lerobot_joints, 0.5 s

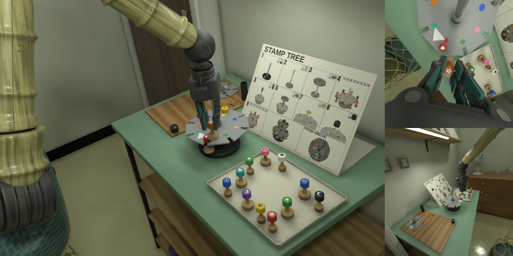R joints 160 -12 -12 121 22 -44 -58, 610 -250 178, 0 -1 -100, 57 -82 1, 20. Torso joints 499. Base. Camera -14 -983 779, 51 67 -54, 73 -67 -15
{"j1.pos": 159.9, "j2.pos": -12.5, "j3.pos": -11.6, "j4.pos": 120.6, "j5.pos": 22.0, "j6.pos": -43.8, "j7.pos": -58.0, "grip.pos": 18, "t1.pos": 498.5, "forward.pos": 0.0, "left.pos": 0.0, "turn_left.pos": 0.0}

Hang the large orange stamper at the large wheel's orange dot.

{"j1.pos": 163.0, "j2.pos": -11.7, "j3.pos": 4.3, "j4.pos": 121.6, "j5.pos": 15.0, "j6.pos": -41.6, "j7.pos": -38.6, "grip.pos": 0, "t1.pos": 498.9, "forward.pos": 0.0, "left.pos": 0.0, "turn_left.pos": 0.0}
